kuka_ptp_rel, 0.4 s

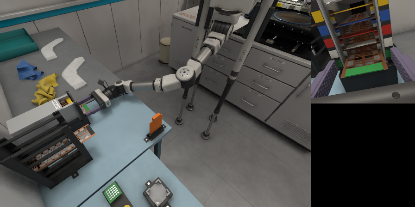R joints -1 69 96 64 25 -54 74, 963 -386 933, 97 -23 -3, -23 -97 -1, 88. Torso joints 687. Base. Camera 1168 184 1519, -56 -37 -74, -56 83 1

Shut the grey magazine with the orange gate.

PTP_REL {A1 -5.71, A2 -0.58, A3 2.74, A4 11.07, A5 0.59, A6 -5.35, A7 1.41}
